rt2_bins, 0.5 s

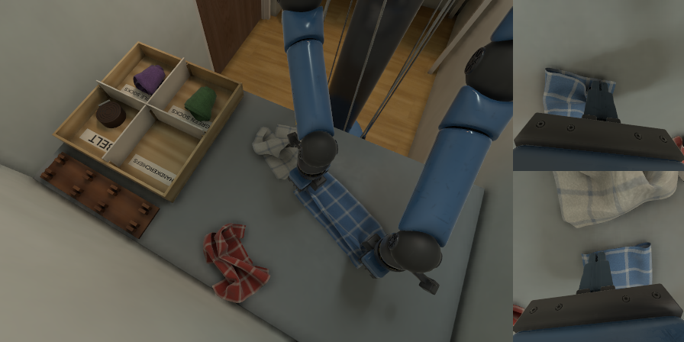R 406 21 32, 0 0 -100, -91 40 0, 2. L 506 249 33, 0 0 -100, 91 -41 0, 2. Base. Camera 665 47 731, -31 -22 -93, -49 87 -4

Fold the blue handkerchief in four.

0 128 128 119 128 128 127 244 133 127 126 128 128 128 255 128 128 128
